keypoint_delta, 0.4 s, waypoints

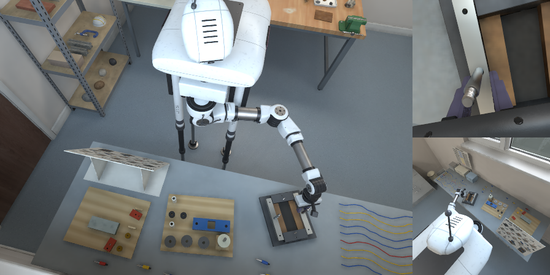R 508 1230 286, 5 98 -21, -98 1 -19, 26. Base. Camera 1284, 3 87 49, 100 -3 0

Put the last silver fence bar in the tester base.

R501505500473500495524499505 B500500500
